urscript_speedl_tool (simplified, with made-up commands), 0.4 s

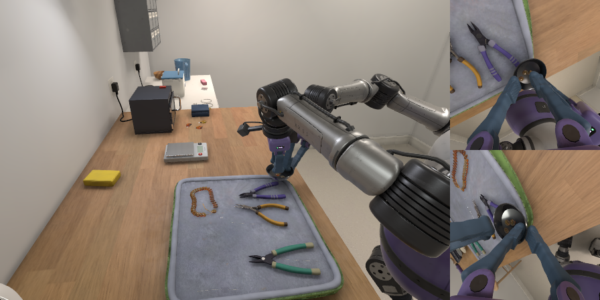R 182 407 639, -38 87 -31, 71 49 51, 3. L 139 371 597, 13 95 27, -1 -27 96, 18. Camera 465, 0 48 88, 100 1 0

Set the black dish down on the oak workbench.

right: speedl(in_tool([0.000, 0.000, 0.000, 0.00, 0.00, 0.00]), a=5)
right: rq_move(255)
left: speedl(in_tool([0.008, -0.033, -0.012, -0.30, -0.05, 0.73]), a=5)
left: rq_move(209)
